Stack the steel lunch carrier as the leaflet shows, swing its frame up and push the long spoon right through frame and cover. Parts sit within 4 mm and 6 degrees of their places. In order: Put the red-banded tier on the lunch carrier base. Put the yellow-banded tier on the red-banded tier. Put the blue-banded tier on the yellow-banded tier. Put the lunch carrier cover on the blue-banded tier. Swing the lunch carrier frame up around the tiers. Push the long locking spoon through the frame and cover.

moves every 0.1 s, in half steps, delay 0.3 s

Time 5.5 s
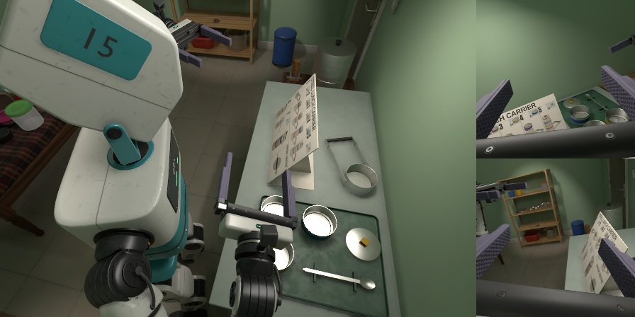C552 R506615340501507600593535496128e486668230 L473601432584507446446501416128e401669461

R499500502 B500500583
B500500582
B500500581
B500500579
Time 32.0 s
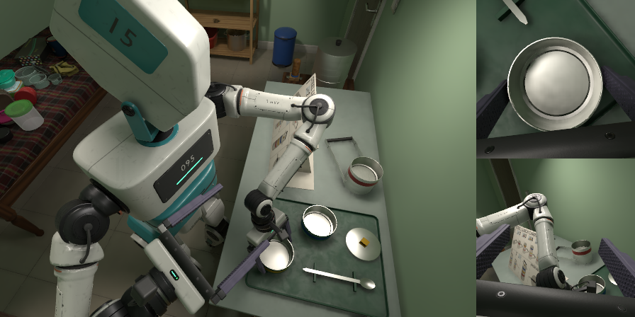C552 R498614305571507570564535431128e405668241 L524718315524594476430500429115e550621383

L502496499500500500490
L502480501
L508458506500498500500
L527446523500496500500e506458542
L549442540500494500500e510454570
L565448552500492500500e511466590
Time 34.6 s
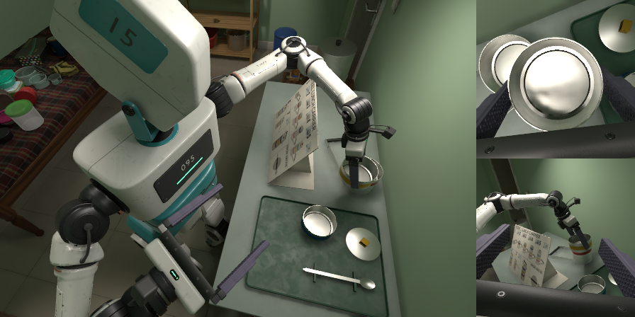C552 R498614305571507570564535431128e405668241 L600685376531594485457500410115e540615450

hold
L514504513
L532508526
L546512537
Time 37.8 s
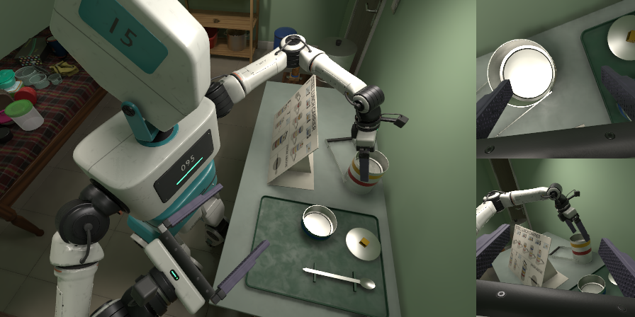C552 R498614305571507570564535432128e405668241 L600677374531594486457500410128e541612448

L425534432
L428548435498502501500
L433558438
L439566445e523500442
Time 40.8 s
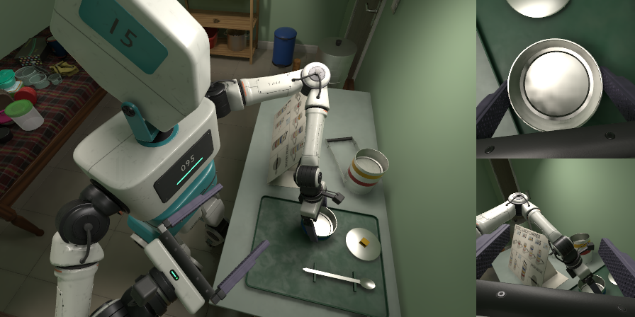C552 R498614305571507570564535431128e405668241 L566718342531594484455500411115e553619418

L510446507
L519426517
L529416527500498500500e483464544
L536416533e481466549
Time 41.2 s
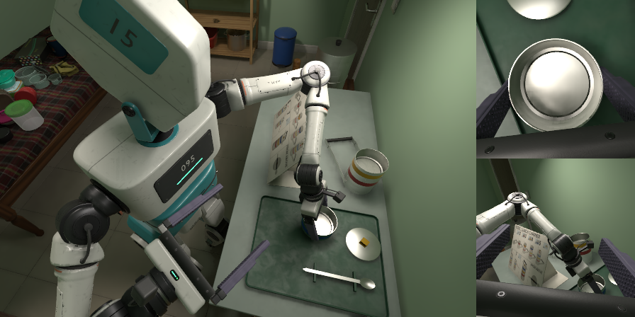C552 R498614305571507570564535432128e405668241 L567712343531594484455500411115e552616421

L541416536e478474554
L544418539e477480550
L547422543
L553430547502498499500
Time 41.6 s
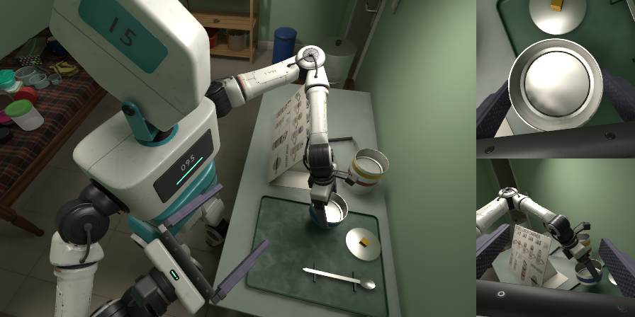C552 R498614305571507570564535432128e405668241 L573696349531594484456500410115e548609432

L559442554
L564454559500498500500
L567466560
L566478558
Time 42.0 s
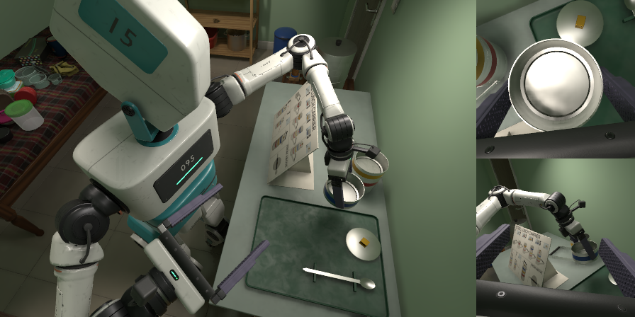C552 R498614305571507570564535432128e405668241 L584679359531594485456500410115e543608442

L556488551501498498500
L540496537
L522498521e495496505
L509500508
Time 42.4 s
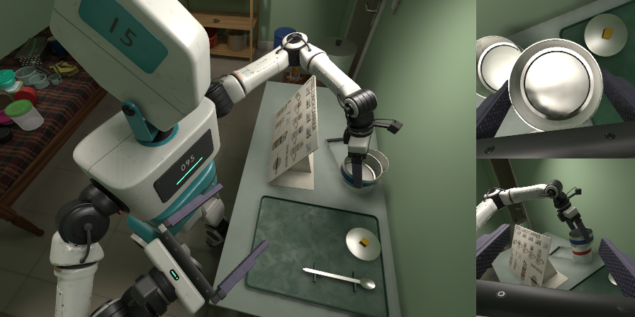C552 R498614305571507570564535431128e405668241 L598673372530594485457499410115e541611448

hold
hold
hold
L514504513
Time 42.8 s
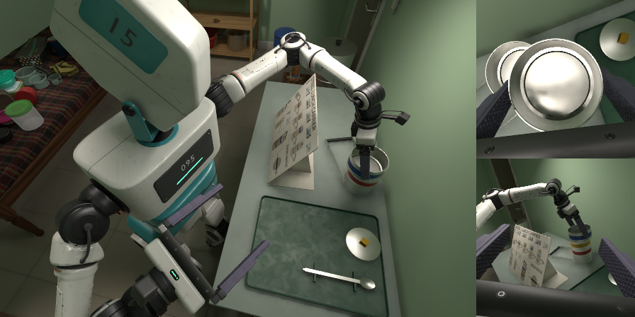C552 R498614305571507570564535431128e405668241 L602672376531594485457500410115e540610449

L530508527
L543512540
L549514546
L547514543
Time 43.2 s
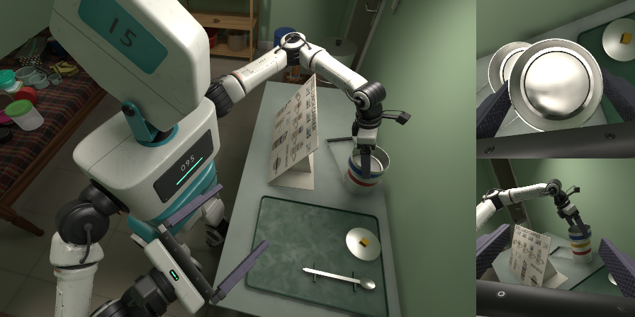C552 R498614305571507570564535431128e405668241 L606673379531594485457500410115e540611449

L539516535
L525520522
L512524511
L505522505
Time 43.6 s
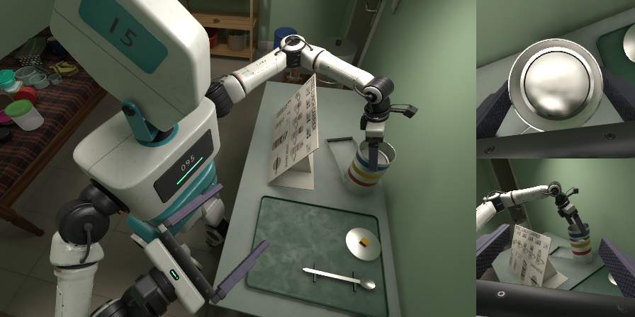C552 R498614305571507570564535431128e405668241 L615677388531594485457500410115e540614450

L501518502
L500510500
hold
hold
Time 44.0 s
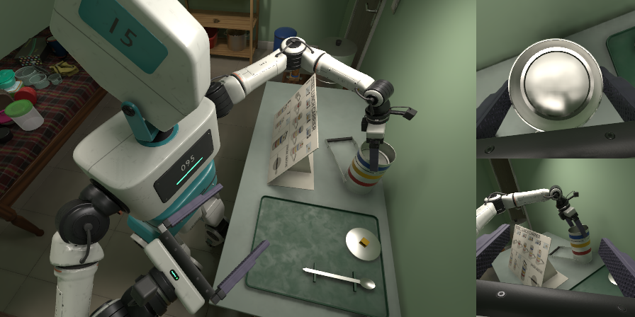C552 R498614305571507570564535431128e405668241 L617682389531594485457500410115e541615450

L500504500500500500513
hold
hold
hold
L498496501
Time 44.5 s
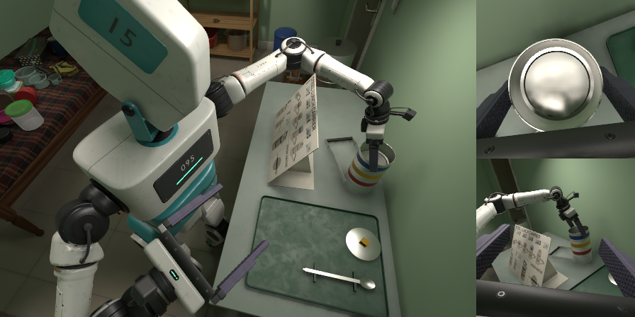C552 R498614305571507570564535431128e405668241 L617682389531594485457500410119e541615450

L500478500
L499456498
L497432490e498476494
L496422478500502500500e502468485
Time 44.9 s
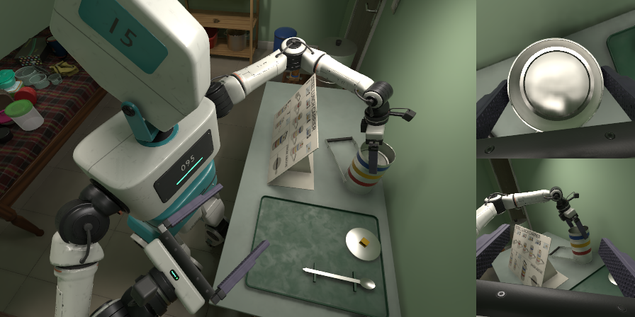C552 R498614305571507570564535431128e405668241 L617682389531594485457500410128e541615450

L489440447500508500500e509472473
L480470416500512500500e516476460
L476494401499512498500e520478453
L478506400499514498500e521484448
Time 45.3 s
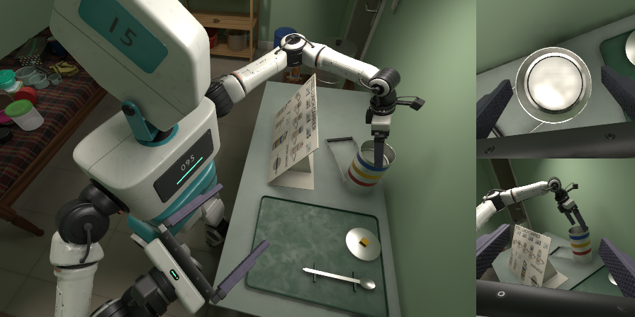C552 R498614305571507570564535431128e405668241 L616667386531594484456500410128e541610446

L477522405498514499500e521492448
L478538408498514499500
L480556416498516499500
L483568426498514499500
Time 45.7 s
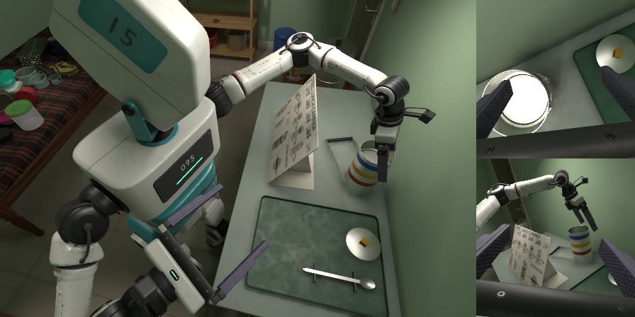C552 R498614305571507570564535431128e405668241 L612666364530593481447500415128e546606435

L485576433498514499500
L486580437498514499500
L485582440498514499500
L485580440499514498500e513528451
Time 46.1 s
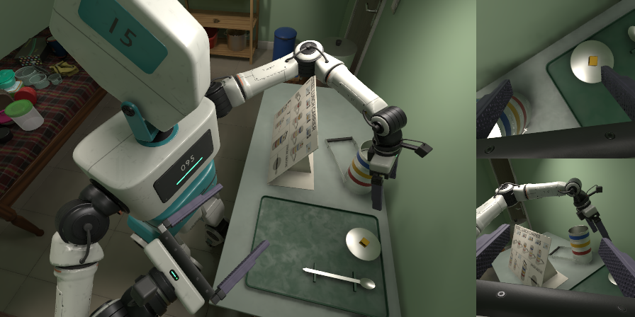C552 R498614305571507570564535431128e405668241 L607682345529593477437500422128e550609425

L486576444499512498500e511526449
L488568449498510499500e508526454
L491552461498508499500e505528467
L495534474499506498500e502520479
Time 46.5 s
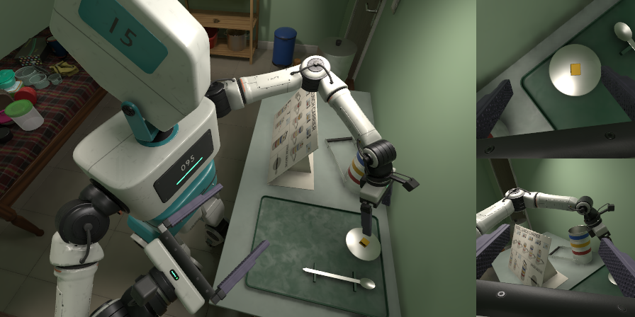C552 R498614305571507570564535431128e405668241 L604699331527593474430500429128e553616414

L497516488e501508489
Le499498498
hold
hold
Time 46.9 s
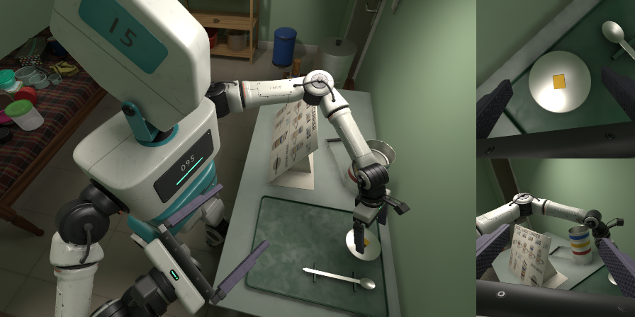C552 R498614305571507570564535431128e405668241 L603708325526592472426500432128e554620408

L500516500501502502460
L498532499501502502460
L498542499500502500460
L500542500
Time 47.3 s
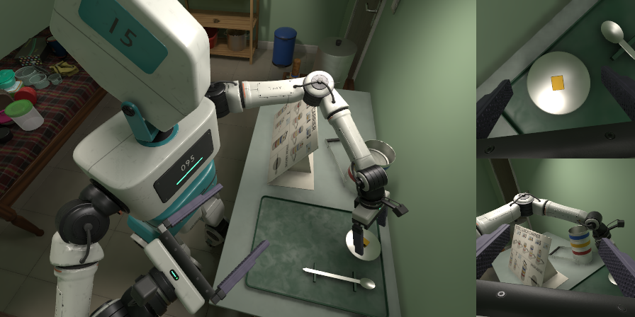C552 R498614305571507570564535431128e405668241 L602708325526592472426500432128e554620408

L498538501
L498528501498500501460
L500514500498500501460
L500504500500500500460
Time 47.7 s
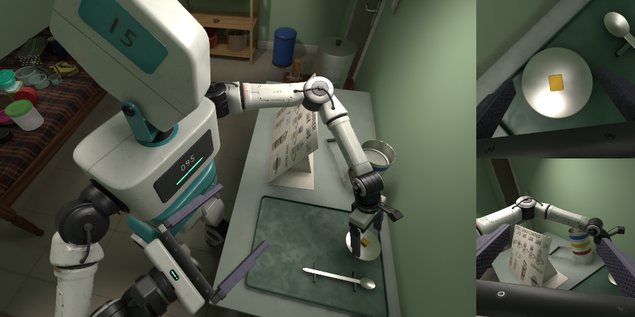C552 R498614305571507570564535431128e405668241 L602717325525593472425500433098e555625406

L500500500500500500471
hold
hold
hold
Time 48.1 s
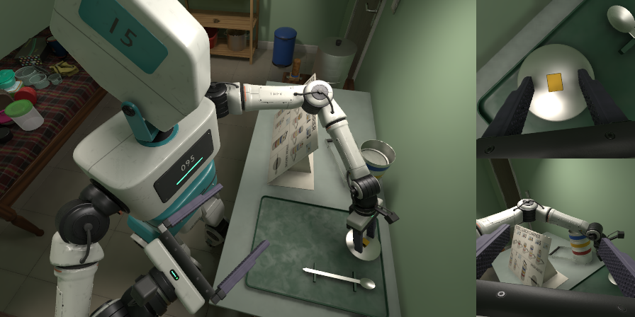C552 R498614305571507570564535431128e405668241 L602720325525592471425499433046e555626406

L500500500500500500460
L500500500500500500460
L500500500500500500475
hold
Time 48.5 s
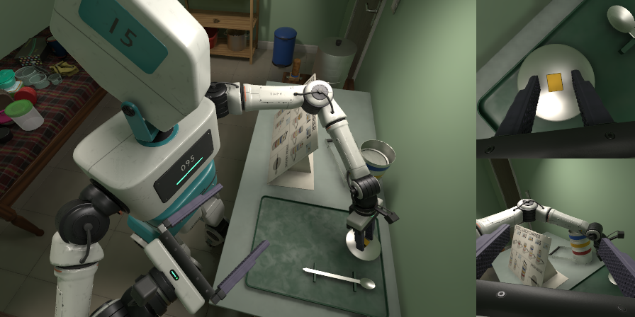C552 R498614305571507570564535431128e405668241 L602720325525592471425499433020e555626406

L500490500
L500470500
L502444506500502500500
L500426521500508500500
L498418536500514500500
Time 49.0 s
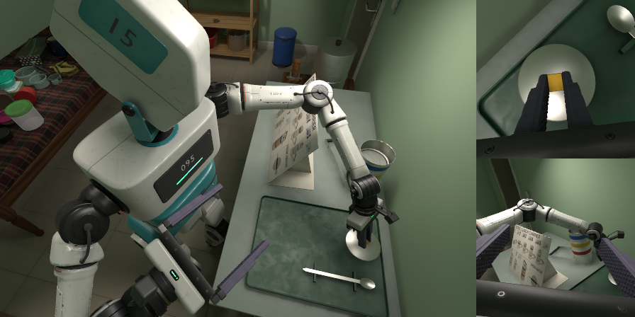C552 R498614305571507570564535431128e405668241 L602718325525592471425499433020e555625407

L497418549501520502500
L497420557501524502500
L498420559501524502500e483474565
L496420559501524502500e482476559
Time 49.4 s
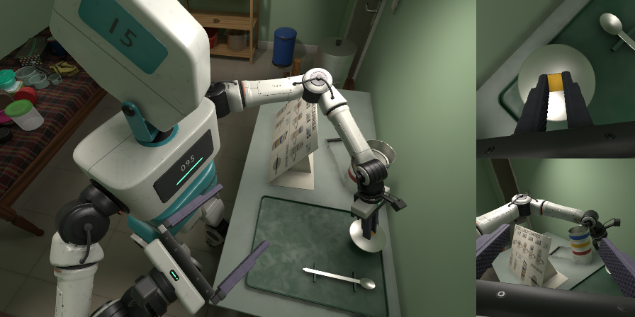C552 R498614305571507570564535432128e405668241 L602700332522592469419500441020e553618418

L496420559500524500500e482480553
L499422561500524500500e481484549
L499422561502524501500e481490543
L498426567502524501500e480492541
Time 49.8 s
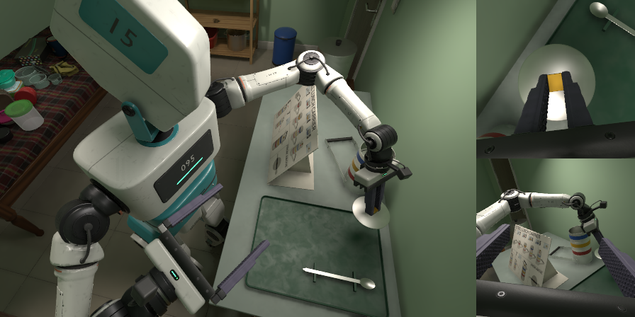C552 R498614305571507570564535432128e405668241 L601684344517592466411499455020e549613432

L499436575500524500500
L498450580500526500500
L498466582501524502500
L499482571501518502500
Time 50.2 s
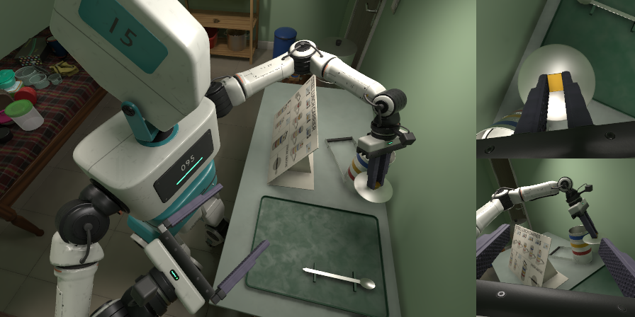C552 R498614305571507570564535432128e405668241 L600668358510592463404500472020e545612442

L498494552500512500500
L498498530502508499500
L499498511
hold
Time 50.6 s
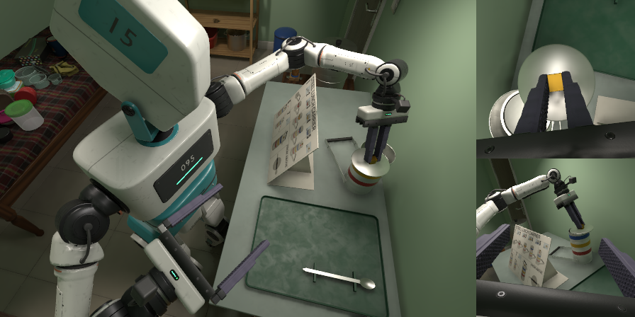C552 R498614305571507570564535432128e405668241 L600661374504592462401499487020e541614449

L502500499
hold
L509502508
L524506518
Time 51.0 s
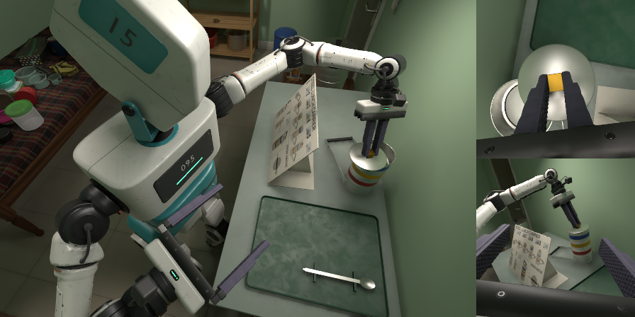C552 R498614305571507570564535431128e405668241 L600661377503593463401499490020e541614449

L540512530498500501500
L552516537
L555516539
L550518536
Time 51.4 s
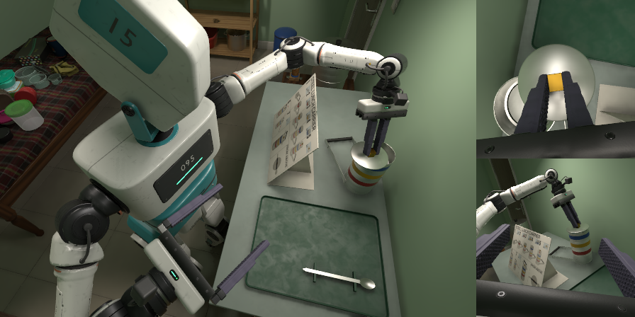C552 R498614305571507570564535431128e405668241 L603662380503593462401499490020e542614448

L537520527
L519524517
L509524508
L503520503
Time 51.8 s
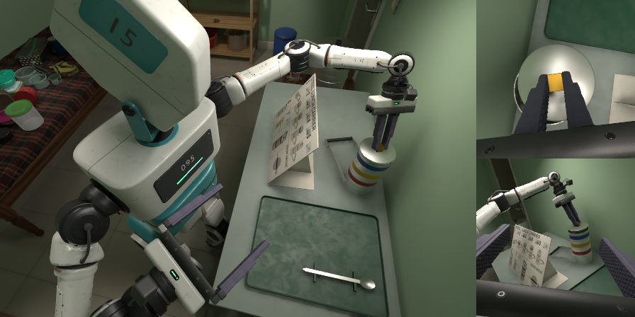C552 R498614305571507570564535431128e405668241 L615667388502592461401498490020e545615443

L500514500
hold
L500504500
hold
